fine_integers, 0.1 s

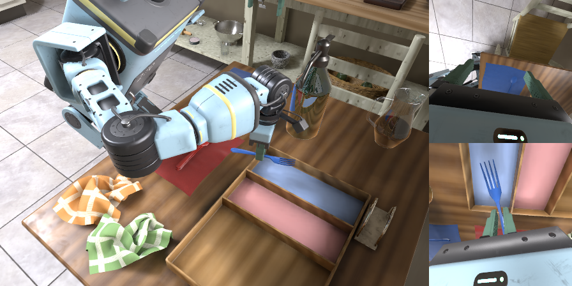R 543 -198 843, 1 -1 -100, 8 -100 1, 13. L 370 362 981, 0 0 -100, 97 -26 0, 110. Base. Camera 657 -763 1446, -28 65 -71, 92 39 0
54348,-19819,84324,31339,1199,92,1319,37001,36186,98130,-24883,-19106,30,11000,0,0,0

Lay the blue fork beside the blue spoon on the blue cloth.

50551,-19047,84224,31167,3243,-31,1020,37002,36188,98133,-24888,-19061,22,11000,-14,9,-1
